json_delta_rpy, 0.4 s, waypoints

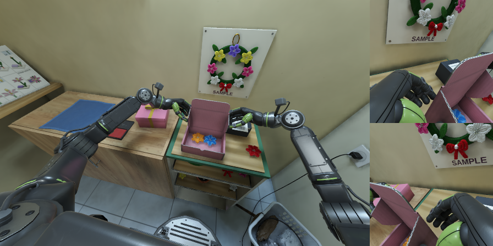R 537 -86 949, -30 82 -49, 94 33 -3, 37, tips 14 21 125, 21 73 125, 4 73 125, -13 73 121, -27 75 109. L 539 98 943, -30 -75 -58, -93 36 3, 37, tips 14 -20 125, 21 -73 125, 4 -73 125, -12 -74 122, -28 -76 109. Base. Camera 102 18 1345, 69 16 -71, 22 -97 0

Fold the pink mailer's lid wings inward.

{"right": {"position": {"x": -0.8, "y": 16.8, "z": 0.5}, "rotation": {"roll": 0.5, "pitch": 0.2, "yaw": 3.6}, "grip": 0.38, "thumb": {"thumb_x": 1.1, "thumb_y": 0.3, "thumb_z": -1.0}, "index": {"index_x": 0.0, "index_y": -0.1, "index_z": -0.8}, "middle": {"middle_x": -0.1, "middle_y": 0.0, "middle_z": 0.7}, "ring": {"ring_x": -0.1, "ring_y": 0.0, "ring_z": -0.2}, "little": {"little_x": 0.2, "little_y": -0.5, "little_z": 0.0}}, "left": {"position": {"x": -0.5, "y": -14.7, "z": -0.5}, "rotation": {"roll": -0.3, "pitch": 0.0, "yaw": -3.3}, "thumb": {"thumb_x": 0.8, "thumb_y": -0.4, "thumb_z": -0.6}, "index": {"index_x": 0.0, "index_y": -0.2, "index_z": 0.0}, "middle": {"middle_x": 0.0, "middle_y": 0.1, "middle_z": 0.0}, "ring": {"ring_x": 0.0, "ring_y": 0.1, "ring_z": 0.0}, "little": {"little_x": 0.2, "little_y": -0.3, "little_z": -0.1}}, "base": {"forward": -0.1, "left": 0.0, "turn_left": 0.0}}
